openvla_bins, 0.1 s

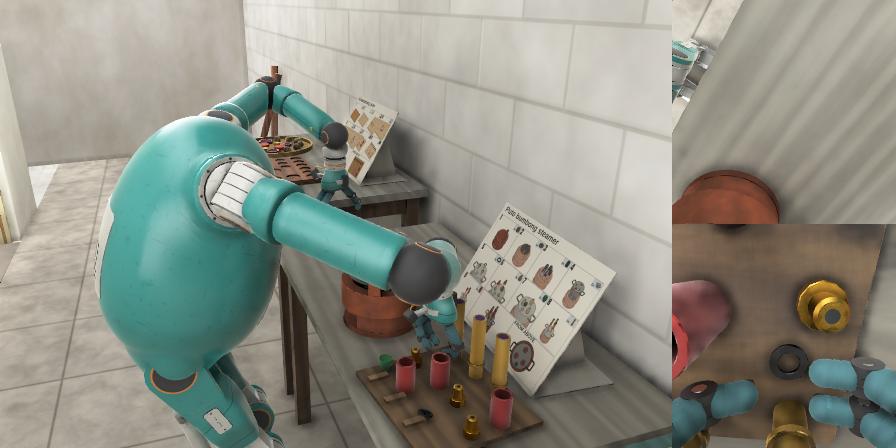R 223 276 1258, 7 92 39, -52 -30 80, 29, tips 0 -24 129, 12 22 131, -12 22 131. L 0 -15 1611, 2 92 39, 67 -30 68, 126, tips 0 95 132, 12 -93 134, -12 -93 134. Base. Camera 769, -2 -93 -37

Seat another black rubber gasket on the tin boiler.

128 131 130 128 129 128 58 128 128 128 128 128 128 128 128 128 128 128 128 128 128 128 255 128 128 128 128 128 128 128 128 128 128 128 128
